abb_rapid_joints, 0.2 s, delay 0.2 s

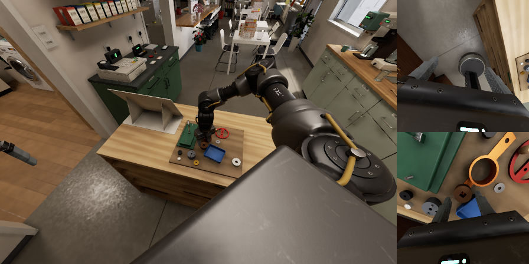R joints 87 43 -121 99 -58 -7 -30, 485 -341 65, 0 0 -100, -9 -100 0, 56. L joints 119 36 -113 94 -84 23 144, 549 315 360, 0 0 -100, 0 -100 0, 110. Torso joints 871. Head -35 49. Camera 114 -44 713, 54 -37 -76, -57 -82 0
T_ROB_R: MoveAbsJ [87.3,42.9,-120.7,99.0,-57.9,-6.9,-30.0], vmax, fine, tool0;
T_ROB_R: g_MoveTo 56.0;
T_ROB_L: MoveAbsJ [118.9,36.4,-112.8,93.6,-83.9,22.6,143.8], vmax, fine, tool0;
T_ROB_L: g_MoveTo 110.0;
Set_torso [870.6];
Set_head [-34.5,49.5];

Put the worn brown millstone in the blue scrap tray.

T_ROB_R: MoveAbsJ [84.2,41.4,-122.0,95.5,-54.6,-7.6,-33.0], vmax, fine, tool0;
T_ROB_L: MoveAbsJ [118.8,36.5,-112.8,93.8,-83.7,22.4,144.0], vmax, fine, tool0;
Set_torso [872.8];
